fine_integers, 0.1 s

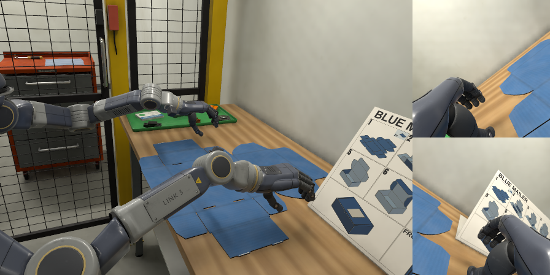R 810 -150 914, 54 3 -84, 84 5 55, 50, tips 15 13 125, 21 79 125, 4 76 125, -12 76 122, -27 80 109. L 720 299 915, 50 6 -87, -86 -10 -50, 46, tips 15 -15 124, 21 -76 125, 4 -77 125, -12 -78 122, -27 -80 109. Base. Camera 453 -671 1321, 24 88 -40, 97 -24 6
80981,-14999,91435,18439,19545,5803,4980,1476,1268,12452,2081,7899,12546,405,7598,12520,-1241,7605,12169,-2747,8021,10931,71968,29871,91508,-20229,18029,-4787,4634,1520,-1524,12431,2079,-7650,12539,413,-7666,12504,-1247,-7834,12167,-2734,-7974,10900,0,0,0

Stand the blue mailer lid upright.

81115,-14971,90763,18428,19545,5813,3721,1476,2249,12452,2082,7376,12549,405,7113,12521,-1240,7128,12168,-2749,7591,10946,72065,29902,90811,-20229,18032,-4795,3522,1520,-2212,12427,2079,-7162,12538,413,-7237,12503,-1246,-7142,12163,-2733,-7504,10914,-5,-19,-1
